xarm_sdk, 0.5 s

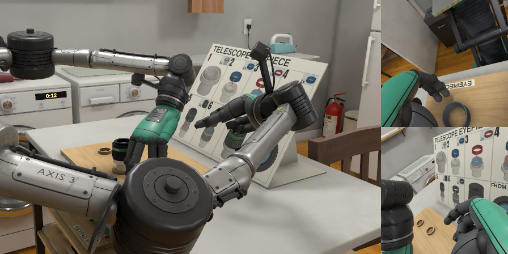R 588 -96 163, -45 78 -44, 87 50 0, 44, tips 15 6 124, 15 87 126, 6 44 75, -10 41 66, -21 39 60. L 479 -37 53, -1 0 -100, 92 40 0, 59, tips 15 -10 125, 24 -84 126, 7 -83 125, -10 -40 66, -22 -39 60. Camera 44 -739 398, 59 76 -29, 80 -60 3
right.set_servo_cartesian([588.0, -95.8, 163.4, 179.8, -64.0, 120.0])
right.set_gripper_position(390)
right.move_thumb(15.1, 6.3, 124.4)
right.move_index(15.0, 87.1, 125.6)
right.move_middle(6.4, 43.6, 74.5)
right.move_ring(-9.9, 40.6, 65.6)
right.move_little(-21.0, 38.8, 59.6)
left.set_servo_cartesian([478.7, -36.8, 52.8, -179.7, -0.3, 113.4])
left.set_gripper_position(520)
left.move_thumb(15.4, -9.7, 124.7)
left.move_index(24.1, -83.5, 125.6)
left.move_middle(6.7, -83.3, 125.5)
left.move_ring(-10.0, -40.3, 66.3)
left.move_little(-21.5, -38.9, 59.7)

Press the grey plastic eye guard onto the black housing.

right.set_servo_cartesian([588.0, -95.7, 163.2, 179.8, -64.0, 120.0])
right.set_gripper_position(392)
right.move_thumb(15.3, 5.6, 124.6)
right.move_index(15.0, 86.9, 125.6)
right.move_middle(5.7, 43.6, 74.3)
right.move_ring(-9.9, 40.7, 65.5)
right.move_little(-20.7, 38.7, 59.6)
left.set_servo_cartesian([476.0, -37.6, 36.4, -179.7, -0.3, 113.4])
left.set_gripper_position(525)
left.move_thumb(14.9, -8.9, 124.7)
left.move_index(24.1, -83.7, 125.6)
left.move_ring(-10.1, -40.3, 65.4)
left.move_little(-21.1, -38.6, 59.4)
